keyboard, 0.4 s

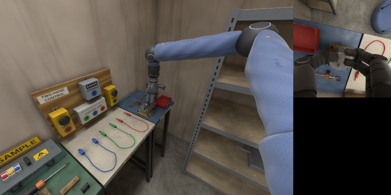R 44 483 698, 0 100 0, -43 0 -90, 11, tips 0 -19 158, 15 14 160, -15 14 159. Base. Head -13 31. Camera 583, 0 53 85, 100 0 0

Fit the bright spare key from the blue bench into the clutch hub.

> a8 f1 w39 e47 x11
